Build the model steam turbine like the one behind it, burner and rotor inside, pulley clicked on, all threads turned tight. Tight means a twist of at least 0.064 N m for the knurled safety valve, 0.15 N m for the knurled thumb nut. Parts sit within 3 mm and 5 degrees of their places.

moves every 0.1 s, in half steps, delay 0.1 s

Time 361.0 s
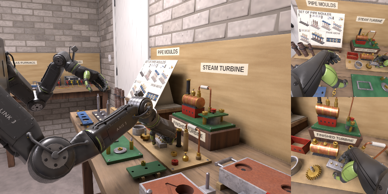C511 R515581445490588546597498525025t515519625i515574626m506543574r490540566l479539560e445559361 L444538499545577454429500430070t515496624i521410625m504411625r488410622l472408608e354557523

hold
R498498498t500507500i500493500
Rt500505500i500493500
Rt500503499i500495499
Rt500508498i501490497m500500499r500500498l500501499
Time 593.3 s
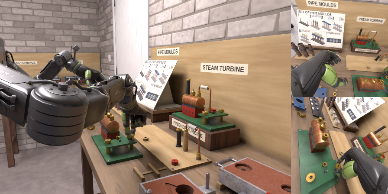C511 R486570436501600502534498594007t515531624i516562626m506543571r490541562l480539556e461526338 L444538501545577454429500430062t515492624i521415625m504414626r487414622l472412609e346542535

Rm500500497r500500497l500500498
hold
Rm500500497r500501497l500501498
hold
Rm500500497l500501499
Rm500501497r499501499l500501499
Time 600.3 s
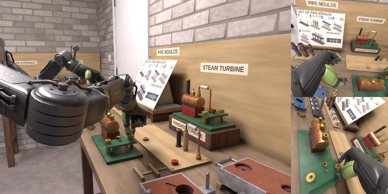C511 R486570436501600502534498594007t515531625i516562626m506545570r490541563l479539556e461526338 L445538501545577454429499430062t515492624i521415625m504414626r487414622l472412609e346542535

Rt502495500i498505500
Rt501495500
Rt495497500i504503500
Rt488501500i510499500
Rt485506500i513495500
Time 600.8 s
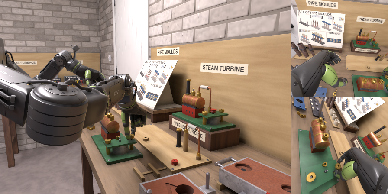C511 R486570436501600502534498594014t514526625i517566626m506545570r490541563l479539556e461526338 L444538501545577454429500430062t515492624i521415625m504414626r487414622l472412609e346542535

Rt489508500i510493500
Rt497509499i504492499
Rt504510499i497491498
Rt508510499i495490498
Rt509506500
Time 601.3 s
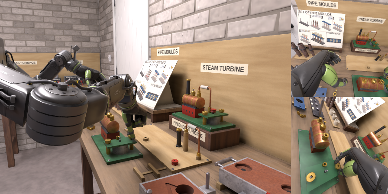C511 R486570436501600502534498594000t502536624i527557625m506545570r490541563l479539556e461526338 L444538501545577454429500430062t515492624i521415625m504414626r487414622l472412609e346542535

Ri496494498
Rt509505499
R498500498t510506498i495494497
Rt510506498i494494497
Rt510507498i494493497
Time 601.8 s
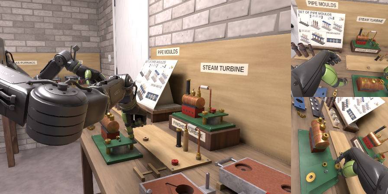C511 R486570436501600502534498594003t506534625i524559626m506545570r490541563l479539556e461526338 L444538501545577454429500430062t515492624i521415625m504414626r487414622l472412609e346542535

Rt510508497i495492497
Rt509509497i496491497
Rt508510497
Rt504499500i498501500
Rt502496500i499504500
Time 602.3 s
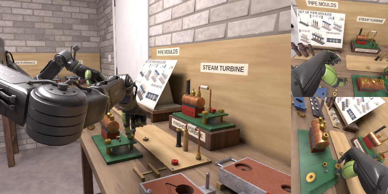C511 R486570436501600502534498594007t515531625i515562626m506545570r490541563l479539556e461526338 L445538501545577454429499430062t515492624i521415625m504414626r487414622l472412609e346542535

Rt501495500i499504500
Rt497496500i502503500
Rt491499500i508500500
Rt486504500i512497500
Rt487507500i513494500
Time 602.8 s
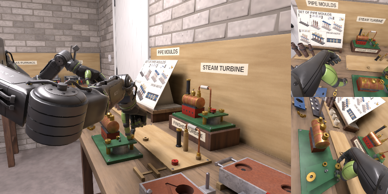C511 R486571436501600502534498594013t508527625i523565626m506545570r490541563l479539556e460526338 L444538501545577454429500430062t515492624i521415625m504414626r487414622l472412609e346542535

Rt493508499i506493499
Rt502509499i500491498
R498498500t507510499i495490498
Rt508510499i495490498
Rt508506500i496494498
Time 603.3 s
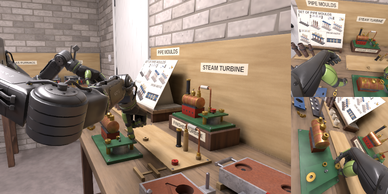C511 R486571436501600502534498594000t503536624i527556626m506545570r490541563l479539556e461526338 L444538501545577454429500430062t515492624i521415625m504414626r487414622l472412609e346542535

Ri496494498
Rt509505499i495495497
Rt510506498i494494497
Rt511506498i494494497
Rt511507497i495493497
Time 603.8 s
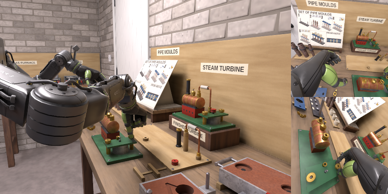C511 R486570436501600502534498594004t507533625i522560626m506545570r490541563l479539556e461526338 L444538501545577454429500430062t515492624i521415625m504414626r487414622l472412609e346542535

Rt510509497i496492497
Rt508510497
hold
Rt503498500i499502500
Rt502495500i499505500
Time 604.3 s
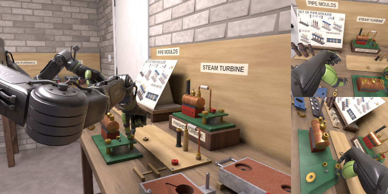C511 R486571436501600502534498594008t515531625i516562626m506545570r490541563l479539556e461526338 L445538501545577454429500430062t515492624i521415625m504414626r487414622l472412609e346542535

Rt500495500
Rt494497500i505502500
Rt488502500i511498500
Rt485506500i513494500
Rt490508500i509493500
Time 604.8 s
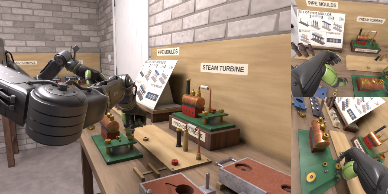C511 R486571436501600502534498594011t505529625i526564626m506545570r490541563l479539556e461526338 L444538501545577454429500430062t515492624i521415625m504414626r487414622l472412609e346542535

Rt498509499i502492499
Rt505510499i496491498
Rt508510498i494490497
Rt509506499i496493498
hold
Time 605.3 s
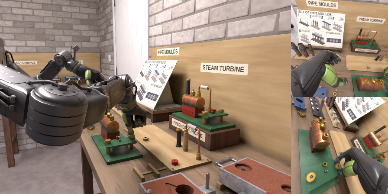C511 R486571436501600502534498594000t503536624i526557626m506545570r490541563l479539556e461526338 L444538501545577454429500430062t515492624i521415625m504414626r487414622l472412609e346542535

Rt509505500i496494498
Rt510506499i495494498
Rt510506498i494494497
Rt511507498i494493497
Rt510508497i494492497
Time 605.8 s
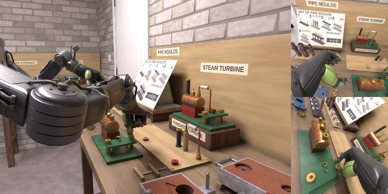C511 R486571436501600502534498594005t509532625i521560626m506545570r490541563l479539556e461526338 L444538501545577454429500430062t515492624i521415625m504414626r487414622l472412609e346542535

Rt509509497
Rt508510497
Rt503499500i499501500
Rt502496500i499504500
Rt501495500i499505500
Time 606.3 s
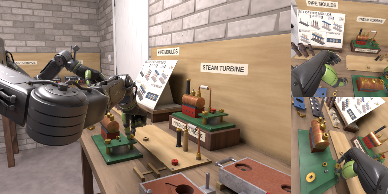C511 R486571436501600502534498594008t516530625i515563626m506545570r490541563l479539556e461526338 L445538501545577454429500430062t515492624i521415625m504414626r487414622l472412609e346542535

Rt496497500i503503500
Rt490500500i509500500
Rt486505500i513496500
Rt487507499i511494499
Rt494508499i505493499
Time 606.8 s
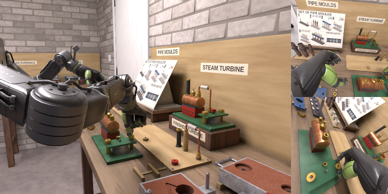C511 R486571436501600502534498594008t503530625i528563626m506545570r490541563l479539556e461526338 L444538501545577454429500430062t515492624i521415625m504414626r487414622l472412609e346542535

Rt503509499i499491498
Rt508510500i495489498
Rt509506500i495492498
Rt508505500
Rt509505499i496494498
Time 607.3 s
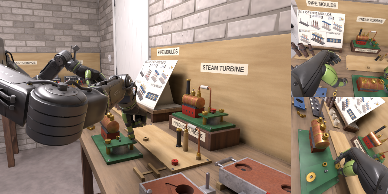C511 R486570436501600502534498594000t504536625i527556626m506545570r490541563l479539556e461526338 L444538501545577454429500430062t515492624i521415625m504414626r487414622l472412609e346542535

Rt509506498i495494497
Rt510506498i494494497
Rt510507498i494494497
Rt510508497i495493497
Rt509509497i496492497
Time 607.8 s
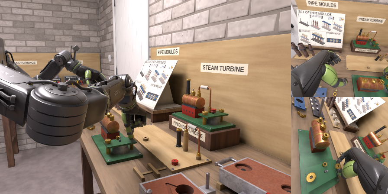C511 R486571436501600502534498594005t509532625i520561626m506545570r490541563l479539556e461526338 L444538501545577454429500430062t515492624i521415625m504414626r487414622l472412609e346542535

Rt508510497
Rt504500500i498500500
Rt503497500i499503500
Rt502495500i499505500
Rt499496500i501503500
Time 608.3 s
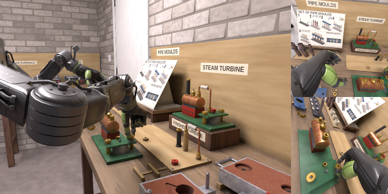C511 R486571436501600502534498594010t516529625i515564626m506545570r490541563l479539556e461526338 L444538501545577454429500430062t515492624i521415625m504414626r487414622l472412609e346542535

Rt492499500i506501500
Rt487503500i512497500
Rt486507500i513494500
Rt491507500i508493500
Rt500509500i501492499
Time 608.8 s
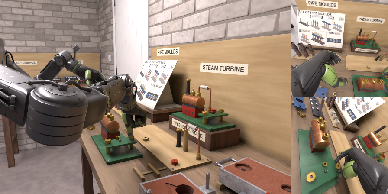C511 R486571436501600502534498594006t501532625i529561626m506545570r490541563l479539556e461526338 L444538501545577454429500430062t515492624i521415625m504414626r487414622l472412609e346542535

Rt506510499i495490498
Rt508510498i494490497
Rt509506499i496494498
Rt509505499
Rt509505499i496494497
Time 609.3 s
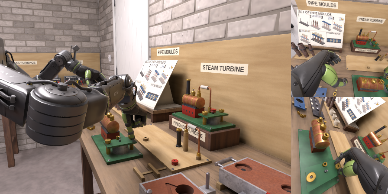C511 R486571436501600502534498594000t504535625i526557626m506545570r490541563l479539556e461526338 L444538501545577454429500430062t515492624i521415625m504414626r487414622l472412609e346542535

Rt510506498i495494497
Rt510506498i494494497
Rt510507497i494493497
Rt510508497i495492497
hold
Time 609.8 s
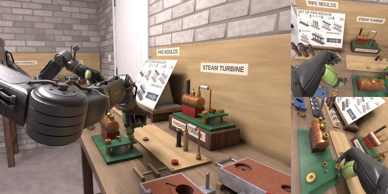C511 R486571436501600502534498594006t512531624i518561626m506545570r490541563l479539556e460526338 L444538501545577454429499430062t515492624i521415625m504414626r487414622l472412609e346542535

Rt507510497
Rt503499500i499502500
Rt502496500i498505500
Rt501495500
Rt495497500i504502500
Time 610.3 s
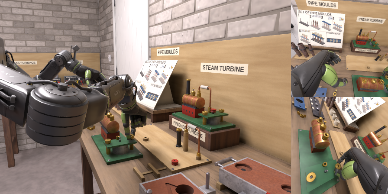C511 R486571436501600502534498594011t516529624i515565626m506545570r490541563l479539556e460526338 L444538501545577454429500430062t515492624i521415625m504414626r487414622l472412609e346542535

Rt489501500i510499500
Rt485505500i513495500
Rt489508500i510493500
Rt496508500i504493499
Rt504510499i497491498
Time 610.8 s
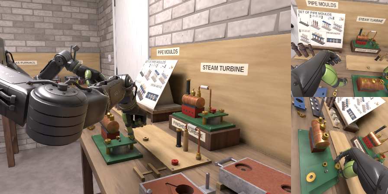C511 R486571436501600502534498594005t501532625i529560626m506545570r490541563l479539556e461526338 L444538501545577454429499430062t515492624i521415625m504414626r487414622l472412609e346542535

Rt508510499i495490498
Rt509506500i496493499
Ri496494498
Rt509505499i496494497
Rt509506498i495494497
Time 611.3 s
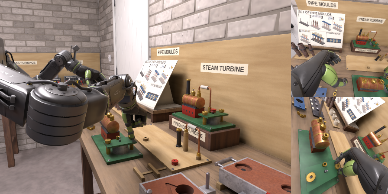C511 R486570436501600502534498594001t505535625i525557626m506545570r490541563l479539556e461526338 L444538501545577454429500430062t515492624i521415625m504414626r487414622l472412609e346542535

R498500498t510506498i494494497
Rt510507497i494493497
Rt510508497i495492497
Rt509509497i496491497
Rt508510497
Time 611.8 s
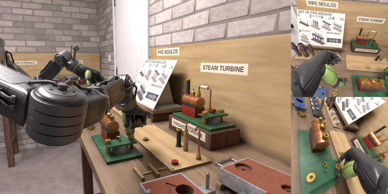C511 R486571436501600502534498594006t512531624i518561626m506545570r490541563l479539556e461526338 L444538501545577454429499430062t515492624i521415625m504414626r487414622l472412609e346542535

Rt504499500i499501500
Rt502496500i499504500
Rt501495500i499505500
Rt498496500i502503500
Rt491500500i508500500
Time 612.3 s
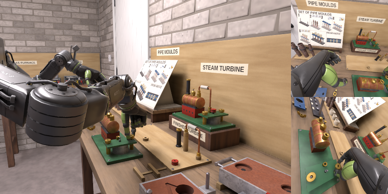C511 R486571436501600502534498594013t516527625i515566626m506545570r490541563l479539556e460526338 L444538501545577454429500430062t515492624i521415625m504414626r487414622l472412609e346542535

Rt486504500i512496500
Rt486507500i512494500
Rt493508500i506493500
Rt502509499i500492498
Rt507510499i495490497
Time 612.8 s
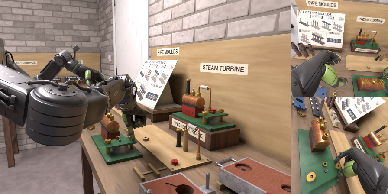C511 R486571436501600502534498594004t501533625i529559626m506545570r490541563l479539556e460526338 L444538501545577454429500430062t515492624i521415625m504414626r487414622l472412609e346542535

Rt508509499i495490497
Rt508505500i496493499
Rt509505499i496494498
Rt509505499i495494498
Rt510506498i495494497
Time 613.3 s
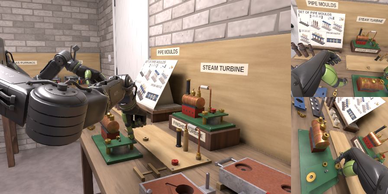C511 R486571436501600502534498594002t505535625i525558626m506545570r490541563l479539556e460526338 L444538501545577454429500430062t515492624i521415625m504414626r487414622l472412609e346542535

Rt510507498i494493497
Rt511508497
Ri496492497
Rt508510497i497491497
Rt507510497
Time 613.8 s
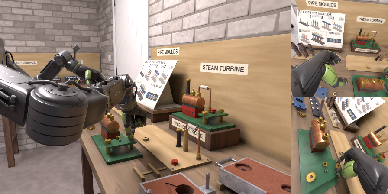C511 R486571436501600502534498594007t513532625i517562626m506545570r490541563l479539556e460526338 L445538501545577454429499430062t515492624i521415625m504414626r487414622l472412609e346542535

Rt503497500i498502500
Rt502495500i500505500
Rt499495500
Rt493498500i505502500
Rt488502500i511498500
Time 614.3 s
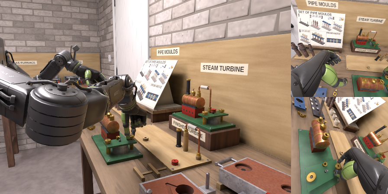C511 R486571436501600502534498594014t515527625i517566626m506545570r490541563l479539556e460526338 L444538501545577454429500430062t515492624i521415625m504414626r487414622l472412609e346542535

Rt485506500i513494500
Rt490507499i509493499
Rt498508500i502492499
Rt505510499i496491498
Rt508510499i494490497
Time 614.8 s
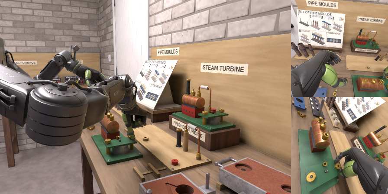C511 R486571436501600502534498594001t502535625i529558626m506545570r490541563l479539556e460526338 L444538501545577454429500430062t515492624i521415625m504414626r487414622l472412609e346542535

Rt509506499i496493498
hold
Rt509505499i496494498
Rt509505498i495494497
Rt510506498i494494497
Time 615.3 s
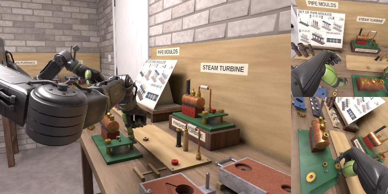C511 R486571436501600502534498594002t506534625i524559626m506545570r490541563l479539556e460526338 L445538501545577454429500430062t515492624i521415625m504414626r487414622l472412609e346542535

Rt510507498i494493497
Rt510508498i495492497
Rt509509497i496491497
hold
Rt503499500i498501500
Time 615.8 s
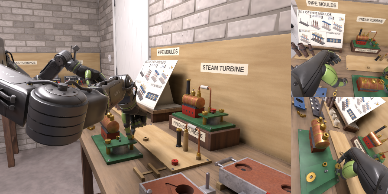C511 R486571436501600502534498594007t514531625i516562626m506545570r490541563l479539556e460526338 L444538501545577454429499430062t515492624i521415625m504414626r487414622l472412609e346542535

Rt502496500i499504500
Rt501495500i499504500
Rt496497500i503503500
Rt490500500i509500500
Rt486505500i513496500
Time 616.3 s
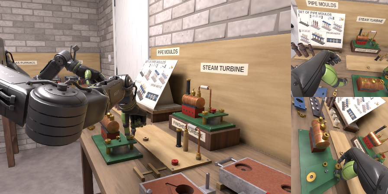C511 R486571436501600502534498594014t514527625i517566626m506545570r490541563l479539556e460526338 L444538501545577454429500430062t515492624i521415625m504414626r487414622l472412609e346542535

Rt488507500i512494500
Rt494508499i505493499
Rt502509499i498491498
Rt508510499i495489498
Rt509506500i495492498
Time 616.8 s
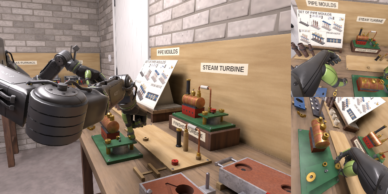C511 R486571436501600502534498594000t502536624i528557625m506545570r490541563l479539556e460526338 L444538501545577454429500430062t515492624i521415625m504414626r487414622l472412609e346542535

hold
Rt509505499i496494497
Rt509505498i495494497
Rt510506498i495494497
Rt510507498i494493497
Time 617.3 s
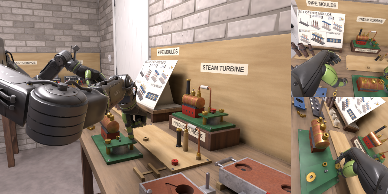C511 R486571436501600502534498594003t506534624i524559626m506545570r490541563l479539556e460526338 L444538501545577454429500430062t515492624i521415625m504414626r487414622l472412609e346542535

Rt510508498i495492497
Rt510509497i496491497
Ri498491497
Rt505499500i498500500
Rt503497500i498503500
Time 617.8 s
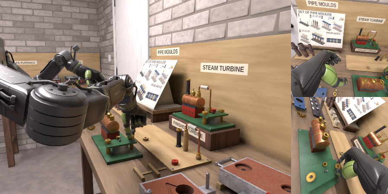C511 R486571436501600502534498594007t514531625i516562626m506545570r490541563l479539556e460526338 L445538501545577454429499430062t515492624i521415625m504414626r487414622l472412609e346542535

Rt502495500i498504500
Rt498496500i500503500
Rt492498500i506501500
Rt487503500i512497500
Rt486507500i513494500
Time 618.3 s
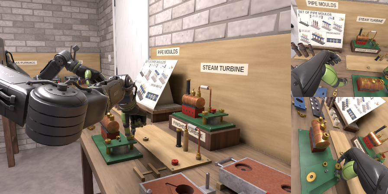C511 R486571436501600502534498594014t511526625i519566626m506545570r490541563l479539556e460526338 L444538501545577454429500430062t515492624i521415625m504414626r487414622l472412609e346542535

Rt491508499i508493499
R498498500t500509499i501492498
Rt507510499i496490498
Rt509510499i495490498
Rt509506500i496494499
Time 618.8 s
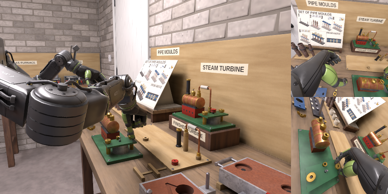C511 R486571436501600502534498594000t503536624i527556625m506545570r490541563l479539556e460526338 L444538501545577454429500430062t515492624i521415625m504414626r487414622l472412609e346542535

Ri496495498
Rt509505499i495495497
Rt510506498i495494497
Rt510506498i494494497
Rt511507497i495493497
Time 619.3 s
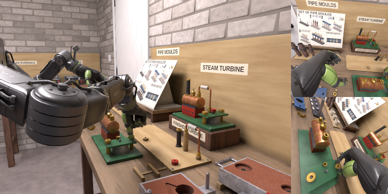C511 R486571436501600502534498594003t507533625i523559626m506545570r490541563l479539556e461526338 L444538501545577454429500430062t515492624i521415625m504414626r487414622l472412609e346542535

Rt510509497i495492497
Rt509510497
hold
Rt503498500i499502500
Rt502495500i499505500
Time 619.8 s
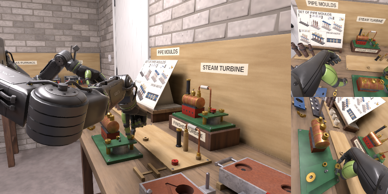C511 R486571436501600502534498594007t515531625i516562626m506545570r490541563l479539556e460526338 L445538501545577454429500430062t515492624i521415625m504414626r487414622l472412609e346542535

Rt501495500
Rt495497500i504502500
Rt489501500i510499500
Rt485506500i513495500
Rt489508500i510493500
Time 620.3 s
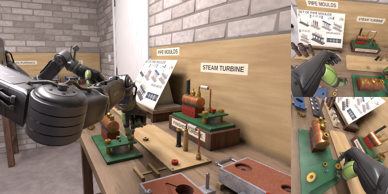C511 R486571436501600502534498594013t509527625i522565626m506545570r490541563l479539556e460526338 L444538501545577454429500430062t515492624i521415625m504414626r487414622l472412609e346542535

Rt496508499i503492499
Rt504510499i497491498
Rt508510499i495490498
Rt509506500i496493499
Ri496494498
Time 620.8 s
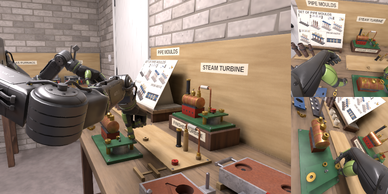C511 R486571436501600502534498594000t503536625i527556626m506545570r490541563l479539556e460526338 L444538501545577454429500430062t515492624i521415625m504414626r487414622l472412609e346542535

Rt509505499i496494497
Rt509506498i495494497
Rt510506498i495494497
Rt510507497i494494497
Rt510508497i494493497
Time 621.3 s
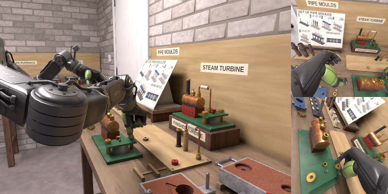C511 R486571436501600502534498594004t508533625i522560626m506545570r490541563l479539556e460526338 L444538501545577454429499430062t515492624i521415625m504414626r487414622l472412609e346542535

Rt510509497
R498498498
Rt504499500i499501500
Rt502496500i499504500
Rt501495500i499505500
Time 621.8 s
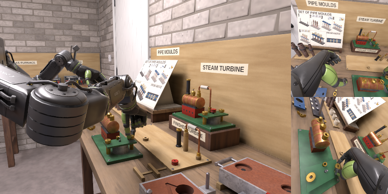C511 R486571436501600502534498594008t516530625i516563626m506545570r490541563l479539556e460526338 L445538501545577454429500430062t515492624i521415625m504414626r487414622l472412609e346542535

Rt497497500i501503500
Rt491500500i508500500
Rt486504500i512496500
Rt486507500i512494500
Rt493508500i506493500
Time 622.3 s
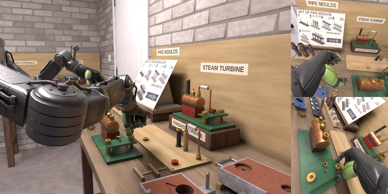C511 R486571436501600502534498594010t505529625i525564626m506545570r490541563l479539556e460526338 L444538501545577454429500430062t515492624i521415625m504414626r487414622l472412609e346542535

Rt502509500i500492499
Rt507510499i495489498
Rt508509498i495490497
Rt509505499i496494498
Ri496494497
